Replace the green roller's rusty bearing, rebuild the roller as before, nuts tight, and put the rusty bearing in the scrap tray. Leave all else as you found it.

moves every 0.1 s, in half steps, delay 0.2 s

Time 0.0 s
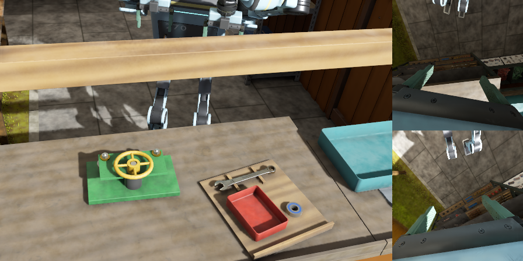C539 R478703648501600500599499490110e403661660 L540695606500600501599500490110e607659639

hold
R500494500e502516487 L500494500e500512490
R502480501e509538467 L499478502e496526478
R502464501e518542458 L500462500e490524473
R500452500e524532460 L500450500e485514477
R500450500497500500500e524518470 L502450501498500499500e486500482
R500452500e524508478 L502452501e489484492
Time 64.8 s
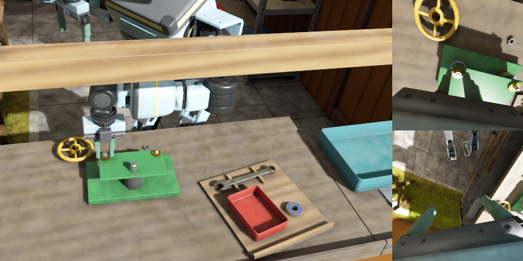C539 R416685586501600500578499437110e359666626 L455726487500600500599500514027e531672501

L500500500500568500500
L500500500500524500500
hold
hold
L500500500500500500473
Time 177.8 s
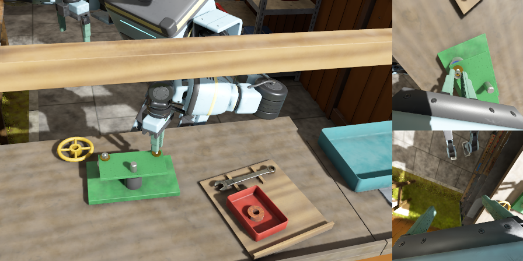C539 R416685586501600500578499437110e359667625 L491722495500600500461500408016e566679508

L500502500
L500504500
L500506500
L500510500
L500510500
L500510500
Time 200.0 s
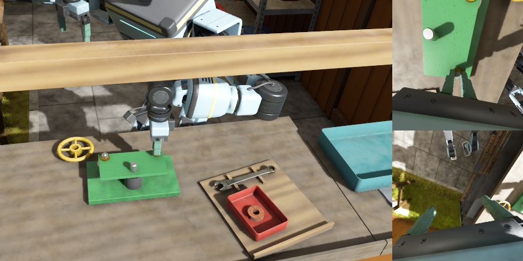C539 R416685586501600500578499437110e359667625 L491726495500600500497500600016e567680508

L503500500500618497500
L501500498498618499500
L501500498498616499500
L501500498498618499500
L501500498498618499500e500498500
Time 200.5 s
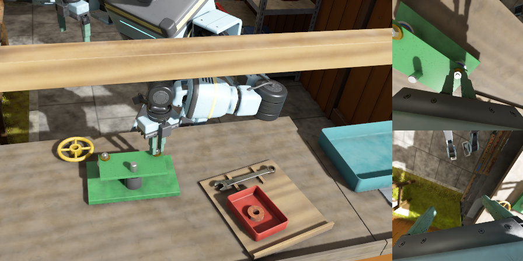C539 R416685586501600500578499437110e359667625 L491726495500600500587500549016e567680508

L501500498498616499500
L501500498498616499500
L501500498498618499500
L501500498498618499500e500494500
L501500498498610499500
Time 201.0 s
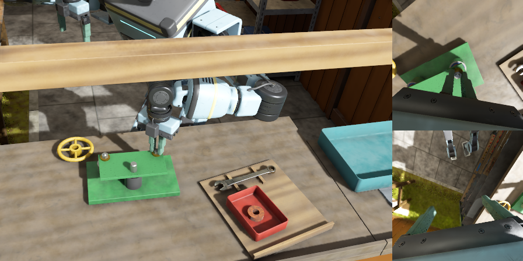C539 R416685586501600500578499437110e360667625 L491726495500600500584500445016e567681508

L500500500498570499500
hold
hold
hold
L500500500500500500511
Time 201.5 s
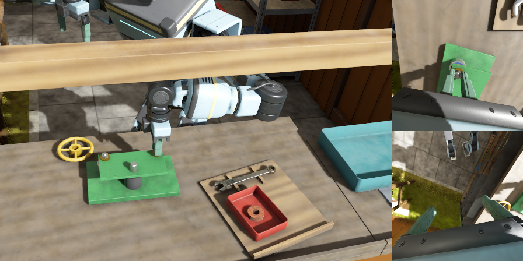C539 R416685586501600500578499437110e359667625 L491726495500600500524500403016e567681508

hold
hold
hold
L500500500500476500500
L500500500500430500500
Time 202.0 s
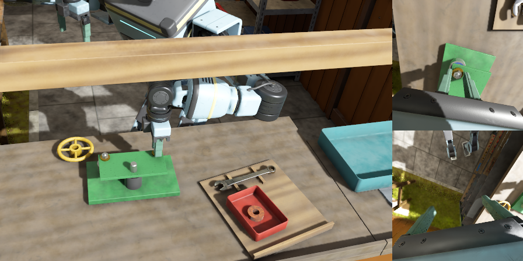C539 R416685586501600500578499437110e360667625 L491726495500600500524500403027e566681508

L500500500500398500500
L500500500500390500500
L500500500500388503500e502496501
L500500500500388503500
L500498500502386501500
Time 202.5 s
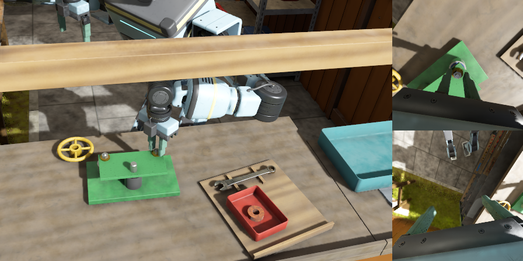C539 R416685586501600500578499437110e360667625 L491726495500600500584500445027e566681508

L500500500502386501500
L500500500500388500500e500492500
L500500500500388500500
L500500500502388501500
L500502500502386501500
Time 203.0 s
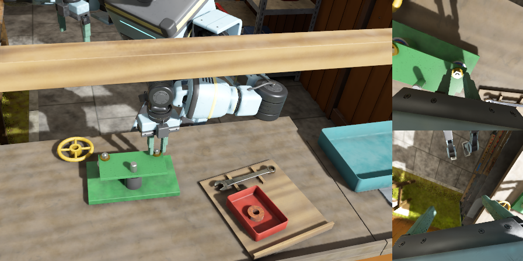C539 R416685586501600500578499437110e360667625 L491726495500600500589500545027e567680508

L501500498502386501500
L500500500500388500500
L500500500500388500500e500494500
L500500500502388501500
L500498500502386501500
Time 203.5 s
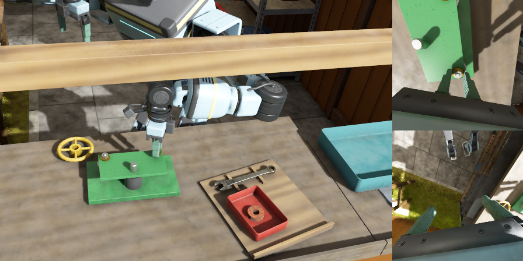C539 R416685586501600500578499437110e359667625 L491726495500600500506500600027e567681508

L500500500500388500500
L500500500500388500500
L500500500502386501500e502494501
L500500500500412500500
L500500500500458500500
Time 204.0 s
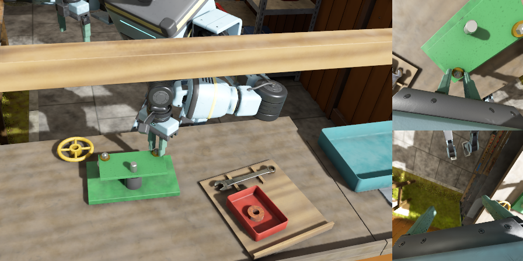C539 R416685586501600500578499437110e360667625 L491726495500600500416500554027e567680508

L500502500500490500500
hold
hold
L500500500500500500473
hold
hold
